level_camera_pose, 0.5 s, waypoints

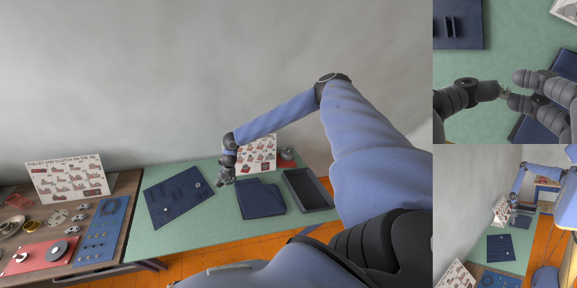R 48 821 489, -7 100 2, 87 5 49, 9, tips 0 -16 159, 15 17 163, -15 14 161. Base. Camera 1736, 0 69 72, 100 0 0
R512705372493600502587505549009t500500500i500500500m500500500 B500500500

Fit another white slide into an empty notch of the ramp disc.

R562701383494600500600506508004t500502499m500497498
